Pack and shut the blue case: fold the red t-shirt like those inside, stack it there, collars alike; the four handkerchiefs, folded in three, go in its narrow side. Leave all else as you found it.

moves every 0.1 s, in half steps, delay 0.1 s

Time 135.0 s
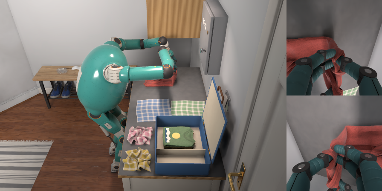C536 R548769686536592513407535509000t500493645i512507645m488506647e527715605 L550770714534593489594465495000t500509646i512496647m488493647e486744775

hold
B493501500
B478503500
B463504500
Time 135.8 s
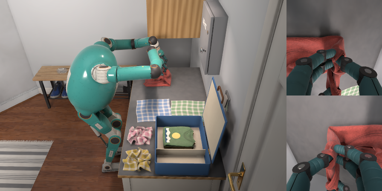C536 R527768687537592513407536509000t500493645i512507645m488506647e509715605 L529768715535593489593464496000t500509646i512496647m488493647e468744775

hold
hold
hold
hold
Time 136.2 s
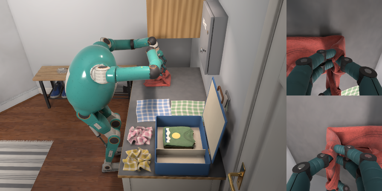C536 R527769686536592513407535509000t500493646i512507645m488506647e506715605 L529769715535593489593464495000t500509646i512496647m488493647e465744775

hold
hold
hold
R485508498500500496500 L484508500498500495500
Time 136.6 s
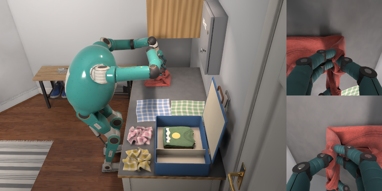C536 R526769687537592513407536509000t500493646i512507645m488506647e506715605 L529769715535593489593464495000t500509646i512496647m488493647e465744775

R467516498500500488500 L467516502500500488500
R461520496499500486500 L459520504499500486500
R464520498499500486500 L461520504499498486500
R469520499500502488500 L468520500500498488500
